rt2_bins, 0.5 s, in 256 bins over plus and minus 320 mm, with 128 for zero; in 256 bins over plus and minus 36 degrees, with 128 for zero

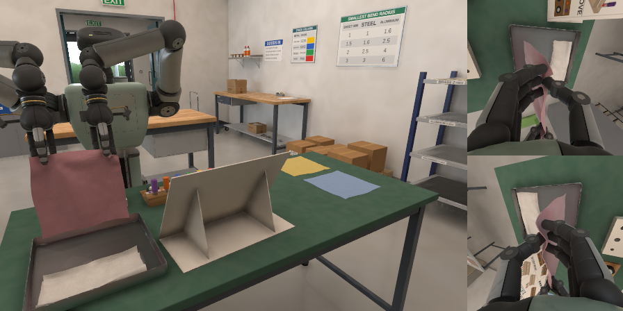R 480 -200 288, 37 4 -93, -92 -9 -38, 0, tips 0 -7 143, 23 3 144, 0 10 147, -23 4 144. L 462 -40 285, 37 3 -93, 92 8 37, 0, tips 0 6 142, 23 -6 145, 0 -12 146, -23 -6 145. Base. Camera 1399 -41 537, -87 40 -30, 42 91 0

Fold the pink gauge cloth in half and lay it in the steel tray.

0 128 128 118 128 126 128 254 128 128 128 128 128 128 128 128 128 128 128 128 128 128 118 128 128 128 254 128 128 128 128 128 128 128 128 128 128 128 128 128 128 128
